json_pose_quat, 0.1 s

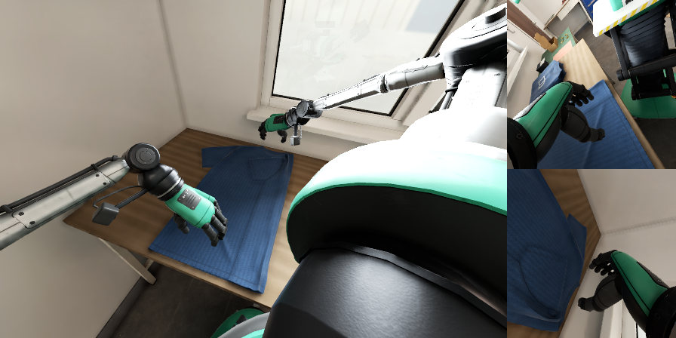R 433 -595 967, 22 -45 -86, 90 43 1, 66, tips 15 6 125, 21 87 125, 4 87 125, -13 87 121, -27 88 109. L 312 -146 931, 1 0 -100, 90 43 1, 65, tips 15 -7 125, 21 -87 126, 4 -87 126, -13 -87 122, -27 -89 109. Base. Head -48 38. Camera 98 -65 1337, 47 -58 -66, -74 -67 7
{"right": {"position": [0.433, -0.595, 0.967], "rotation": [0.222, 0.517, 0.815, -0.138], "gripper": 0.066, "thumb": [0.015, 0.006, 0.125], "index": [0.021, 0.087, 0.125], "middle": [0.004, 0.087, 0.125], "ring": [-0.013, 0.087, 0.121], "little": [-0.027, 0.088, 0.109]}, "left": {"position": [0.312, -0.146, 0.931], "rotation": [0.003, 0.533, 0.846, 0.005], "gripper": 0.065, "thumb": [0.015, -0.007, 0.125], "index": [0.021, -0.087, 0.126], "middle": [0.004, -0.087, 0.126], "ring": [-0.013, -0.087, 0.122], "little": [-0.027, -0.089, 0.109]}, "base": [0.000, 0.000, 0.000], "head": [-0.836, 0.663]}

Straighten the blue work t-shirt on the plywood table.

{"right": {"index": [0.021, 0.086, 0.125], "little": [-0.028, 0.090, 0.109]}, "left": {"position": [0.312, -0.146, 0.932], "gripper": 0.066, "index": [0.021, -0.086, 0.126], "middle": [0.004, -0.086, 0.126], "little": [-0.027, -0.090, 0.109]}, "base": [0.033, 0.018, 0.000], "head": [-0.835, 0.663]}
